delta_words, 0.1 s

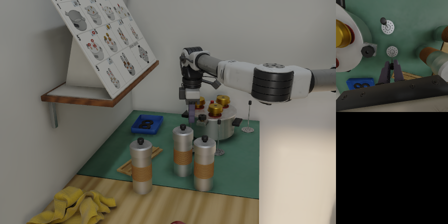R 80 495 1137, 0 100 0, 0 0 -100, 11. Base. Camera 633, 0 38 92, 100 1 0

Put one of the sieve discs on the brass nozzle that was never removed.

R up 4 close 11 B500500500
